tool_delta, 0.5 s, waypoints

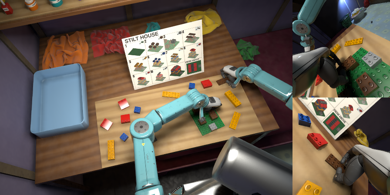R 378 1059 650, 0 100 0, -40 0 92, 8, tips 17 29 107, 18 61 108, 6 44 75. L 264 1037 455, 2 100 2, -93 3 -37, 9, tips 18 -30 105, 18 -62 107, 6 -45 63. Base. Camera 1851, -6 89 46, 100 7 0

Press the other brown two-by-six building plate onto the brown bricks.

R498501502500500501496t500503498i500497498m500500494 L500502518499500500491t500495499i501507499m500500500 B500500500
